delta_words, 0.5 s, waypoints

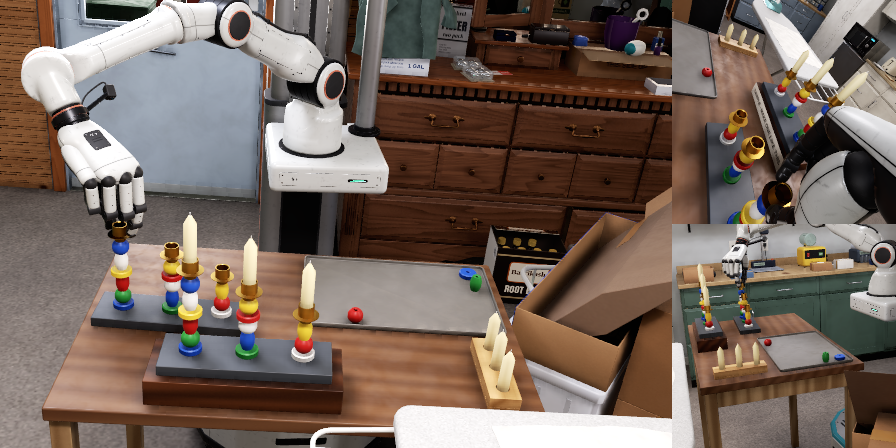R -341 674 1278, 6 100 1, 78 -4 -63, 15, tips 17 41 176, 24 91 178, 9 64 99, -14 59 88, -31 58 80. Camera 874, 4 45 89, 100 -8 0

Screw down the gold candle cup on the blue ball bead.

R right 0 close 15t490517499i512484498m500500499r500500500l500500500
